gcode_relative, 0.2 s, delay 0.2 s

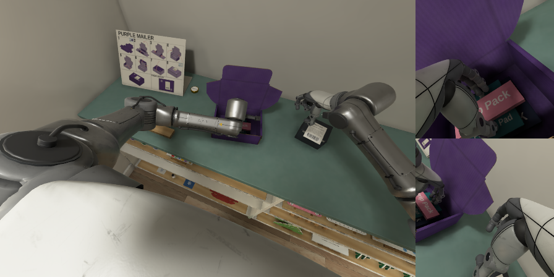R 663 -146 203, 7 6 -100, 78 61 9, 29, tips 15 19 123, 16 83 124, 7 47 80, -11 43 71. L 648 86 43, -2 -9 -100, -97 -22 4, 58, tips 13 -14 134, 25 -87 135, 6 -89 134, -11 -88 131. Base. Head 24 57. Camera 119 27 701, 49 22 -84, 40 -92 0

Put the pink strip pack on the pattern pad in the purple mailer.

T1 G91 G1 X0.4 Y-0.1 Z-0.3 A0.0 B0.0 C0.0 S29.5
T2 G91 G1 X0.7 Y0.6 Z19.9 A0.0 B0.0 C0.0 S60.6
T2 M100 (middle) 0.0 2.9 -0.3
